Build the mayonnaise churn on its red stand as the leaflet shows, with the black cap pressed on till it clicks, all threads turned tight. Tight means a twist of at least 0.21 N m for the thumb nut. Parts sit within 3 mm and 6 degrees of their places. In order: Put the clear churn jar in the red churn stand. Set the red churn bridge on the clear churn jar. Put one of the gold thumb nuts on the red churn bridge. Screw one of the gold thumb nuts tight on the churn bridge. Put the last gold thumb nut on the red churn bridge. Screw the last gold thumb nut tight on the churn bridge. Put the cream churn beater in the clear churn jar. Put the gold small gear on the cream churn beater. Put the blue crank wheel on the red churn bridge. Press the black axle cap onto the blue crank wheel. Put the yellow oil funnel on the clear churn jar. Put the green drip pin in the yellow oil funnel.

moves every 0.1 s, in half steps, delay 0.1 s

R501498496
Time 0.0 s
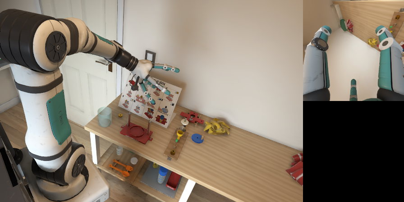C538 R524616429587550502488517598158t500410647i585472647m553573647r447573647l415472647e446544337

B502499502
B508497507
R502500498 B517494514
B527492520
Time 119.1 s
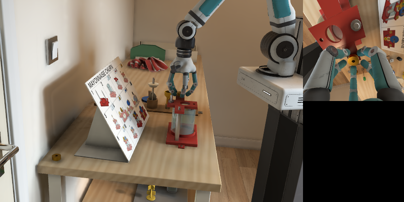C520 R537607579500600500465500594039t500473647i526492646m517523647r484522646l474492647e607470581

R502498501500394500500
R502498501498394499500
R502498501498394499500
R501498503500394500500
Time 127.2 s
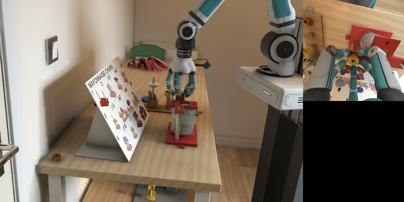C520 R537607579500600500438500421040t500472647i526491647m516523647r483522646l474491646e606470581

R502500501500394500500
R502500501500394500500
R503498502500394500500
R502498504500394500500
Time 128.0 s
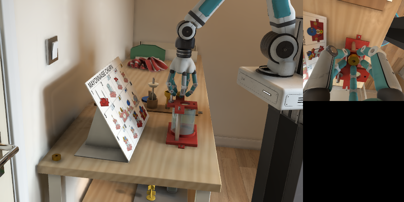C520 R537607579500600500572500431040t500472647i526491647m516523647r483522646l474491646e606470581

R502498501500422500500t500504500i496502500m498497500r502498500l503501500
R502502501500464500500t500508500i493503500m496494500r504495500l506502500
Rt500510500i490503500m494492500r506492500l509503500
Rt500505500i495502500m497496500r506492500l509503500
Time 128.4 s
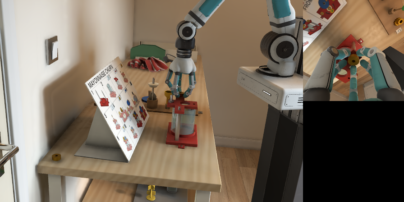C520 R537608579500600500598500479034t500476647i524492647m515520647r485520646l476492646e606470581

R501500503499500502500t500500499i499500499m499499499r503496500l505502500
Rt500505498i494502497m497495497r503497498l503501498
Rt500510496i487504494m492489494r507491494l509503494
Rt500514493i481506490m489484490r511486490l516505490
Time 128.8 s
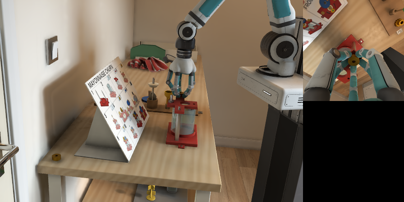C520 R537608579500600500598500480027t500479647i521493647m513518647r488517648l481494647e606470581

Rt500513494i482505491m489485491r510487491l515505492
R502498501500510500500r511486491l515505492
R502498501500548500500t500513494r511486491
R502498501500586500500t500513493i482505490m489485490r511486490l515505491
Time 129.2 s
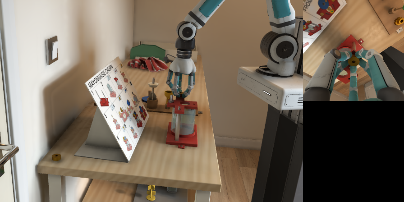C520 R537608579500600500596500473024t500480647i520494647m512517647r488516647l482494646e606470581

R502498501500604500500t500514492i481505489m488484489r512485489l516505490
R502498501498606499500
R502498501498606499500l516505491
R502498501500606500500t500514493
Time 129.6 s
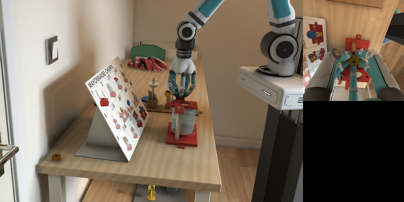C520 R537608579500600500543500410024t500480647i519494647m512516647r488516647l482494646e606470581

R502498501500606500500
R502498501500608500500
R502498501500608500500
R503498499500606500500
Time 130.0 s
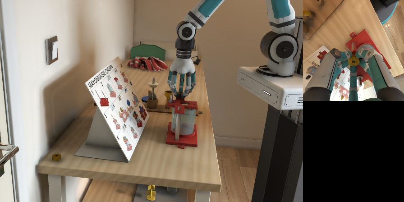C520 R537608579500600500466500406024t500480647i519494647m512516647r488516647l482494646e606470581

R503498499499606502500
R502498501500606500500
R502498501500606500500
R502498501500606500500
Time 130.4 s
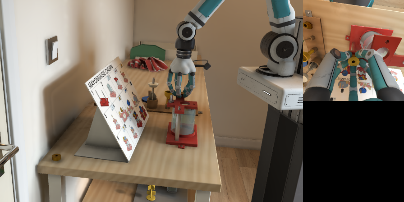C520 R537608579500600500409500458024t500480647i519494647m512516647r488516647l482494646e606470581

R502498501499608502500
R500498500500608500500
R500498500500606500500m488485490r513486489
R500498500500606500500
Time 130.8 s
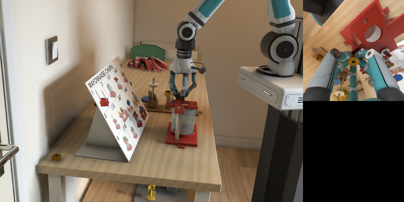C520 R537608579500600500406500534024t500480647i519494647m512516647r488516647l482494646e606470581

R500498500499606502500
R500498500500606500500
R500498500500606500500
R500498500500606500500
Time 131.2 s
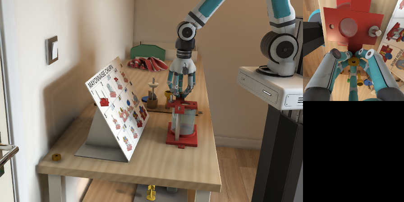C520 R537608579500600500458500591024t500480647i519494647m512516647r488516647l482494646e606470581

R500496500502608501500
R499496502502608501500
R501498503499606502500
R501498503499606502500
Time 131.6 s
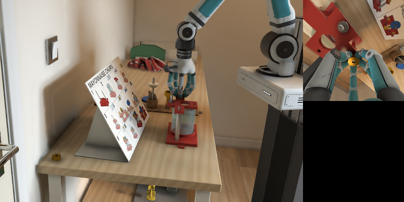C520 R537608579500600500535500594024t500481647i519494647m512517647r488516647l482494646e606470581

R501496503500606500500
R501496503500606500500
R501496503500606500500t500513494i483504491m489486491r513487490l515504492
R502496501500576500500t500506498i492502497m495493497r506494496l507502497
